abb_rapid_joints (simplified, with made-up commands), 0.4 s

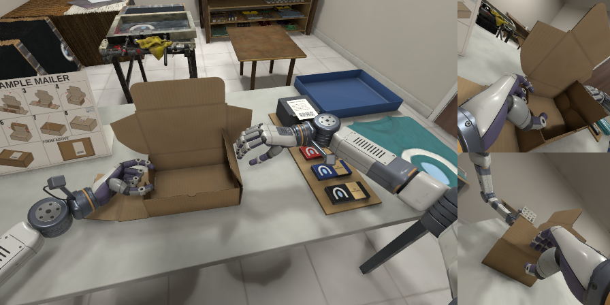R joints 40 50 -46 85 144 -64 -89, 525 -153 99, 4 73 -69, 3 69 73, 37, tips 15 21 124, 21 73 125, 4 73 125, -12 73 121, -28 75 109. L joints 23 51 -42 103 120 -20 12, 532 112 73, -5 -97 -24, -100 5 1, 37, tips 22 -11 121, 18 -81 120, 6 -45 64, -10 -42 58, -22 -41 52. Torso joints 639. Base. Head -12 46. Camera 126 -17 552, 68 -14 -72, -21 -98 0
T_ROB_R: MoveAbsJ [40.3,50.1,-46.4,84.8,144.3,-63.7,-88.7], v10, fine, tool0;
T_ROB_R: g_MoveTo 36.7;
T_ROB_R: Set_thumb [14.9,21.2,124.0];
T_ROB_R: Set_index [21.2,72.8,125.4];
T_ROB_R: Set_middle [4.2,73.0,125.2];
T_ROB_R: Set_ring [-12.3,73.3,121.4];
T_ROB_R: Set_little [-27.6,75.3,109.3];
T_ROB_L: MoveAbsJ [22.7,51.2,-42.2,102.5,120.3,-20.5,11.5], v10, fine, tool0;
T_ROB_L: g_MoveTo 36.7;
T_ROB_L: Set_thumb [22.5,-11.3,120.9];
T_ROB_L: Set_index [18.2,-81.2,119.5];
T_ROB_L: Set_middle [6.2,-44.7,64.1];
T_ROB_L: Set_ring [-10.3,-41.5,57.7];
T_ROB_L: Set_little [-21.6,-40.9,52.4];
Set_torso [639.1];
Set_base [0.0,0.0,0.0];
Set_head [-11.9,46.0];

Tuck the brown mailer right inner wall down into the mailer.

T_ROB_R: MoveAbsJ [39.0,44.6,-46.1,85.3,140.4,-59.9,-87.3], v150, fine, tool0;
T_ROB_R: g_MoveTo 36.5;
T_ROB_R: Set_thumb [15.1,20.3,124.1];
T_ROB_R: Set_index [21.4,72.3,125.5];
T_ROB_R: Set_middle [4.1,73.5,124.8];
T_ROB_R: Set_ring [-12.3,73.9,121.4];
T_ROB_R: Set_little [-27.6,75.2,109.3];
T_ROB_L: MoveAbsJ [21.8,50.2,-41.7,101.2,120.9,-21.5,10.1], v20, fine, tool0;
T_ROB_L: g_MoveTo 33.5;
T_ROB_L: Set_thumb [15.5,-13.4,120.9];
T_ROB_L: Set_index [15.7,-80.1,119.9];
T_ROB_L: Set_middle [6.2,-44.8,64.0];
T_ROB_L: Set_ring [-9.6,-41.1,57.8];
T_ROB_L: Set_little [-21.1,-40.9,52.3];
